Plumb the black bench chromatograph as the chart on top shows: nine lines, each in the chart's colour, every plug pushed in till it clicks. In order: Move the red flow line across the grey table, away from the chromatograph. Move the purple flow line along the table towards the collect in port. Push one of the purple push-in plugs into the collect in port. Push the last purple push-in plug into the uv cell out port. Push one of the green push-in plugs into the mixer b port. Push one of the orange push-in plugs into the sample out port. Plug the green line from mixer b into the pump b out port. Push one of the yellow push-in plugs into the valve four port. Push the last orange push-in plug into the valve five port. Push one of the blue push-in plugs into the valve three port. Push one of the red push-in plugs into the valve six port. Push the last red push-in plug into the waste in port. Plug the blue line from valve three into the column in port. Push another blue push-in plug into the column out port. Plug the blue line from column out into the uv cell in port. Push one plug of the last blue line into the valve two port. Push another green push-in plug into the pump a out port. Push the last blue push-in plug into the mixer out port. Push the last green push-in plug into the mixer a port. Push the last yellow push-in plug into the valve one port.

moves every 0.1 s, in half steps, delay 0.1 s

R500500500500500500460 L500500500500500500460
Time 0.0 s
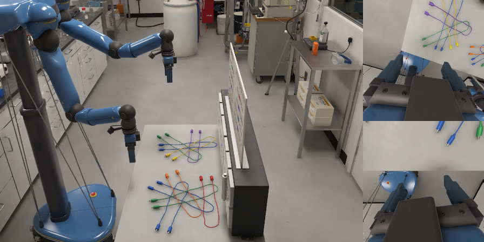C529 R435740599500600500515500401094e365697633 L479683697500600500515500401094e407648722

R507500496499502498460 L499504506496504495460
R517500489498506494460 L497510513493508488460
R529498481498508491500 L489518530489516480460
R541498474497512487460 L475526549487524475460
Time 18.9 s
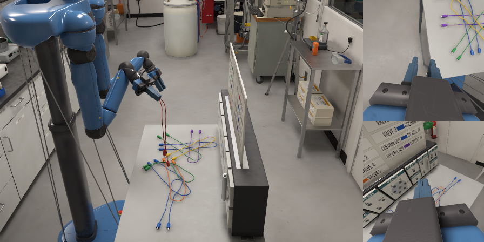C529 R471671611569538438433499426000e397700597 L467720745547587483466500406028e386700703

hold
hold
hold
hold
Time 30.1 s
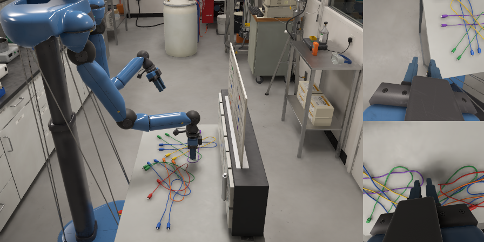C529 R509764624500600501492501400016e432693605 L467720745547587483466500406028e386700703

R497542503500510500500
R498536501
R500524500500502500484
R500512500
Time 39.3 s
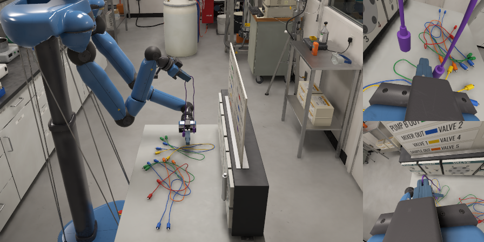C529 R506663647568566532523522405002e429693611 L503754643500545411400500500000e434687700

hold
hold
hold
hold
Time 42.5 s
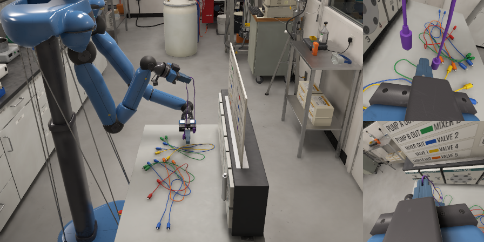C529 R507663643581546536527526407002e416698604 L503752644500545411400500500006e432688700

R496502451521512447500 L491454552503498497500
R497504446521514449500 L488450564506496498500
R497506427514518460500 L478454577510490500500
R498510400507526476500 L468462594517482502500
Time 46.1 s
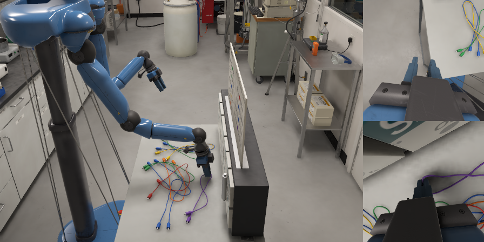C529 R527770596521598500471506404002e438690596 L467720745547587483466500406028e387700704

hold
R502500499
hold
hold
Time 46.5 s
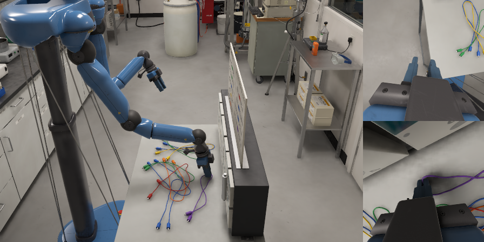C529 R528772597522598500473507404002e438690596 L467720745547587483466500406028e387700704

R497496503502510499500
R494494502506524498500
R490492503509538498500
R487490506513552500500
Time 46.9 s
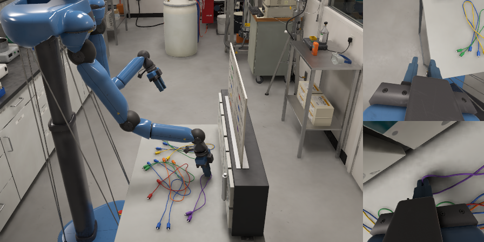C529 R527771597523597500461510409002e437691596 L467720745547587483466500406028e387700704

R482490510517562502500
R480492511517570504500
R482498512515572511500
R483504514513570515500
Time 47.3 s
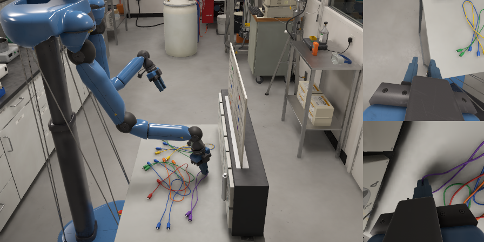C529 R523769599521598501422517440002e433693597 L467720745547587483466500406028e387700704

R486508511510564515500
R488510510508556516500
R491508508506544513500
R494506505502528509500
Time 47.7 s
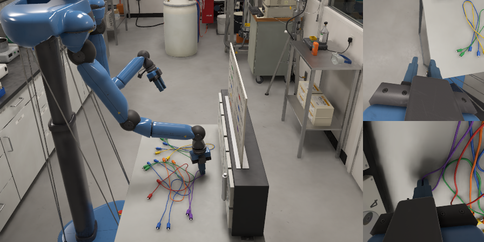C529 R520771602509600501402509483002e437691598 L467720745547587483466500406028e387700704

R497502503500514503500
hold
hold
hold
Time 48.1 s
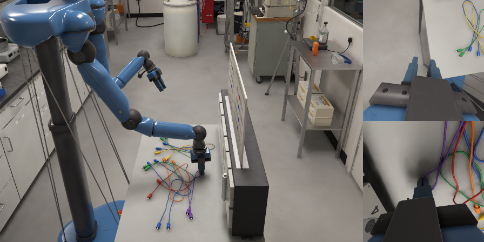C529 R519772602507600500400507493002e439690598 L467720745547587483466500406028e387700704

hold
hold
hold
R500500500500500500511
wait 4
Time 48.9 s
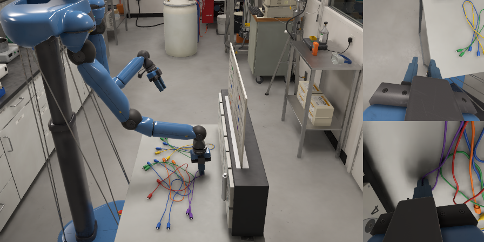C529 R519772602507600500401507493002e439690598 L467720745547587483466500406028e387700704

hold
R500498500
R500484500
R500464497
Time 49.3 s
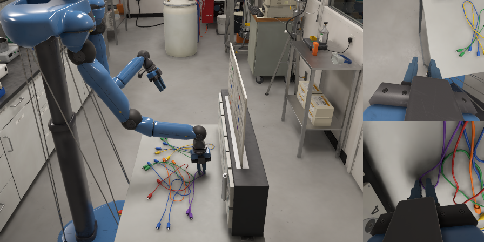C529 R519771602507600500401507493013e439690598 L467720745547587483466500406028e387700704

R497442474495502497500
R491424442486502496515
R488438401475504498500
R486468366466508497500
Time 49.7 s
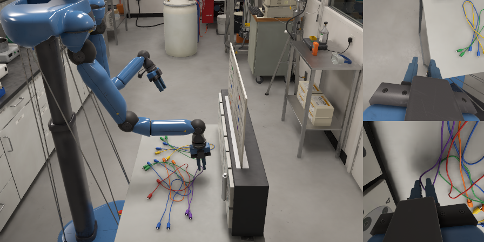C529 R519759596509599495401509493013e434692597 L467720745547587483466500406028e387700704

R480488350460510499500
R476494349459510500500
R469498349457508502500
R463502352457506507500
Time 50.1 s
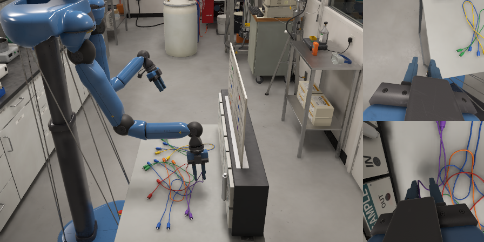C529 R515755565509594468400509497028e430694592 L467720745547587483466500406028e387700704

R461506361459504510500
R462510376464502509500
R470518413472500507500
R483524454485500504500
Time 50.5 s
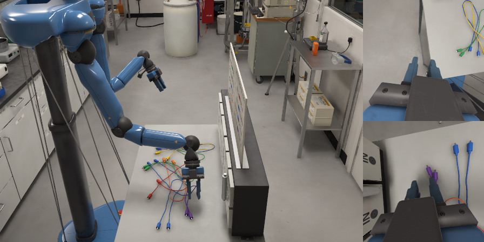C529 R507756535503581442400502499028e429694588 L467720745547587483466500406028e387700704

R492518481494500502500
R498506494
hold
R500500500
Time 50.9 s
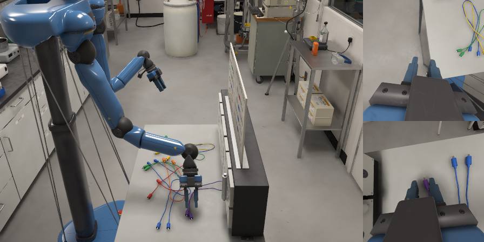C529 R505760529501577437400500499028e430694587 L467720745547587483466500406028e387700704

hold
hold
hold
hold
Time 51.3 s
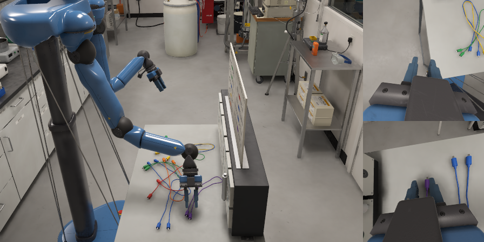C529 R505760529501577436400500499028e430693587 L467720745547587483466500406028e387700704

hold
R495502491500504500492
R492506481503510500500
R489518470508516501500
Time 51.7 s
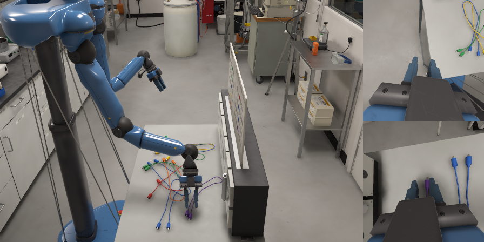C529 R504760527499577437400500501028e431693586 L467720745547587483466500406028e387700704

R488530466510520500500
R491536474507516499500
R495534488504508499500
R497526497503504500500
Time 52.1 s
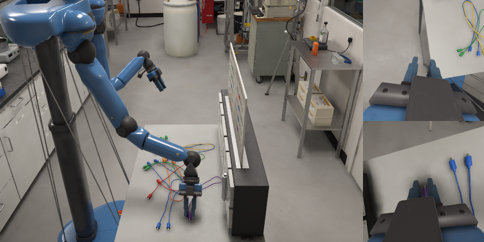C529 R502766521492581441401500513020e437690581 L467720745547587483466500406028e387700704

R500518503
R502510512
R502504519
R502500522
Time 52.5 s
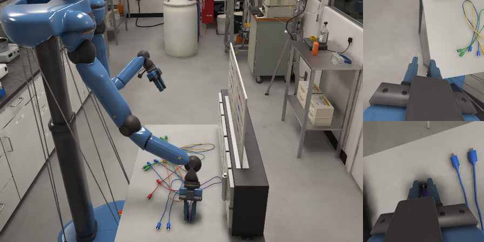C529 R502771522491581443401500514020e440688580 L467720745547587483466500406028e387700704

R503500523
R505500522
R504500520
R500500513
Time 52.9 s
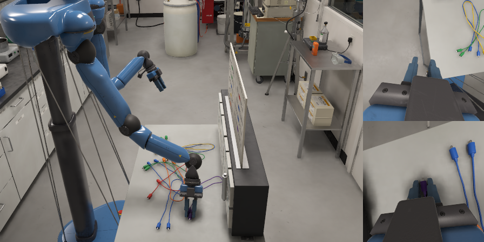C529 R503771527491581443401500514020e439689582 L467720745547587483466500406028e387700704

hold
hold
hold
R500500497
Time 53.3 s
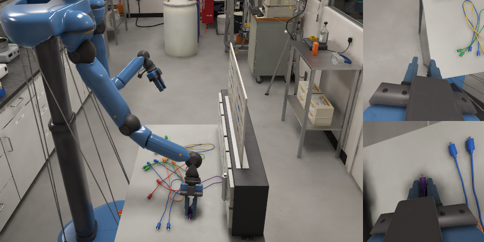C529 R503771528491581443401499514020e439689583 L467720745547587483466500406028e387700704

R500500497502500499480
R500500497
hold
hold
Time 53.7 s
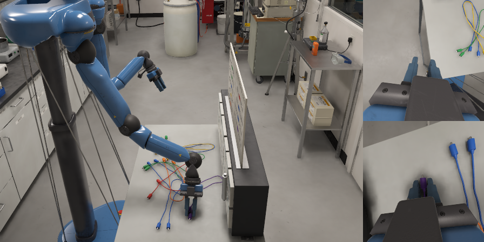C529 R503771528492582443401500514020e439689583 L467720745547587483466500406028e387700704

hold
hold
R500496500
R500482500499500498500
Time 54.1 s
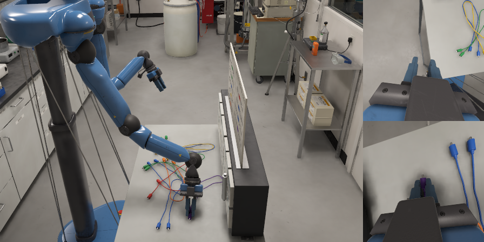C529 R503771528492582443401500514013e439689583 L467720745547587483466500406028e387700704

R500466497499498498500
R499446498507486505500
R496438501518472509500
R497458500527452511500
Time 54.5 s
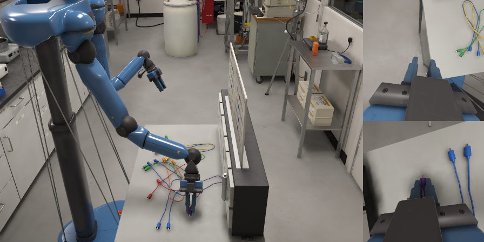C529 R503762528495584446400498506013e431692584 L467720745547587483466500406028e387700704

R500488500531436513500
R506502501529428510500
R512504498525426502500
R517502496519424495500
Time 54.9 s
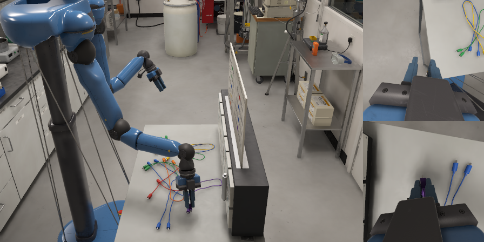C529 R503758528507593464407493464013e427694582 L467720745547587483466500406028e387700704

R524494491513422487500
R527486486505424481500
R532482479498426476500
R543478470490428472500
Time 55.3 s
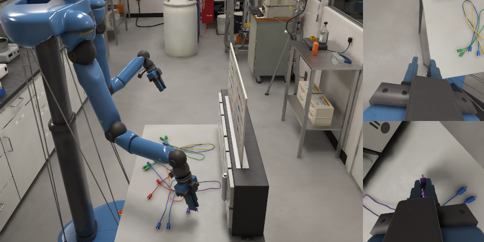C529 R508757526530594485443505418013e424694578 L467720745547587483466500406028e387700704

R555476463482432468500
R571488467483448473500
R582504474486468480500
R565512485491484492500
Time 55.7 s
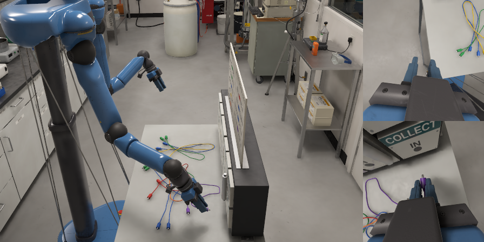C529 R521754519555584497489503401013e428691571 L467720745547587483466500406028e387700704

R542514497
R518510503
hold
R498498501
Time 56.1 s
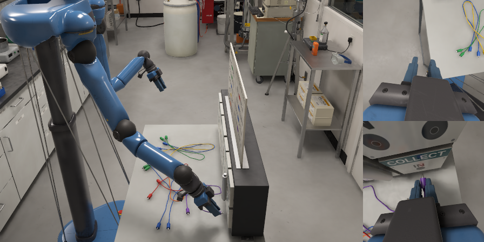C529 R531756517558582498496500400013e436685565 L468720745547587483466500406028e387700704

hold
R502500499501500502500
R507500499503500503500
R513500500501500504500
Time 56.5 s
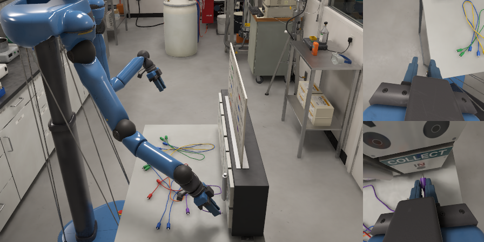C529 R531756517558582498496500400013e437685565 L467720745547587483466500406028e387700704

R516500500
R517500499500500503500
R520498499500500503500
R520498499500500503500
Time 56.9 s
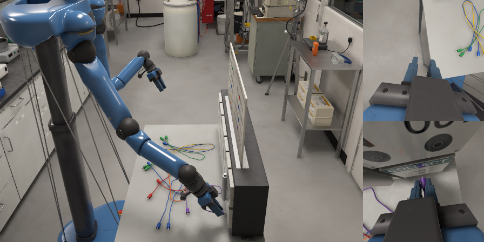C529 R534756517555583498496500400013e441682563 L467720745547587483466500406028e387700704

R524498498500500503500
R529498497500500503500
R526498497
hold
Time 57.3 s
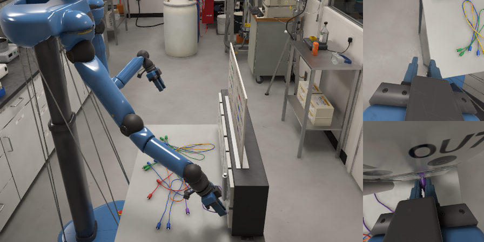C529 R537756517552585499496501400013e447676560 L466720745547586483466500406028e387700704

hold
hold
R510498497
R503498497499500496515
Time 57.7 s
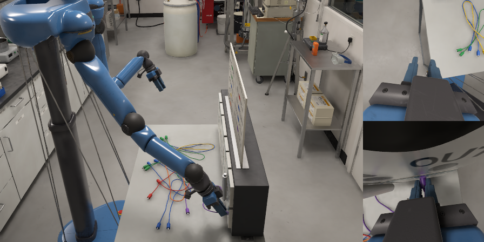C529 R538756517551586499496501400013e448675560 L467720745547587483466500406028e387700704

R502498499
hold
hold
hold
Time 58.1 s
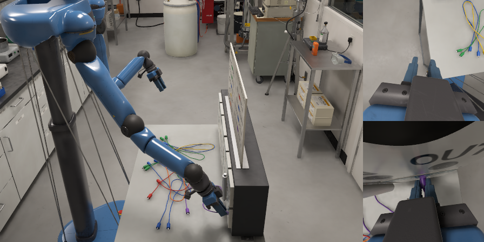C529 R538756517553585498496500400020e446677561 L467720745547587483466500406028e387700704

R500500497500502500500
R497500497
R487486497497500497500
R473472499498500494500
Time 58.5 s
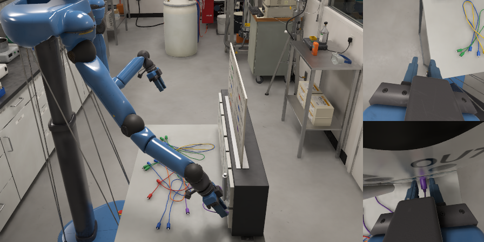C529 R538756517553585498496501400028e446677561 L467720745547587483466500406028e387700704

R448466509503508500500
R426464520506516508500
R418476529511530514500
R421498542516554523500
